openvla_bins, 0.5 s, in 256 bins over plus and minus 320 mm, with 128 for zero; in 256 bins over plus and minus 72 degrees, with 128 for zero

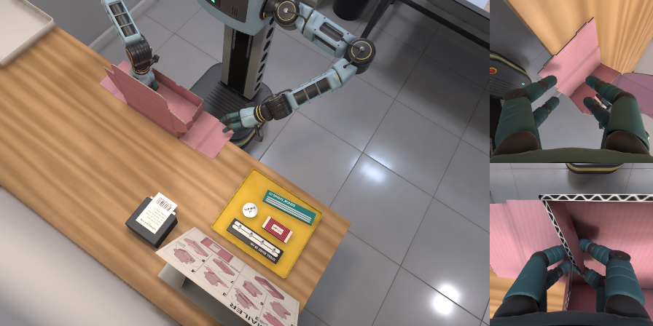R -387 -282 1376, -18 37 91, 83 56 -6, 0, tips 17 4 127, 19 17 130, -19 7 127, -19 -7 128. L -54 -137 1299, -76 20 62, -62 8 -78, 40, tips 19 28 131, 19 -28 131, -19 -27 130, -19 27 131. Base. Camera 1215, 10 -38 -92

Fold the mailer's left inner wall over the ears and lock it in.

128 128 128 128 128 128 0 128 128 128 128 128 128 128 128 128 128 128 128 136 129 138 81 126 168 102 128 132 129 128 122 130 128 121 130 128 134 130 128 128 128
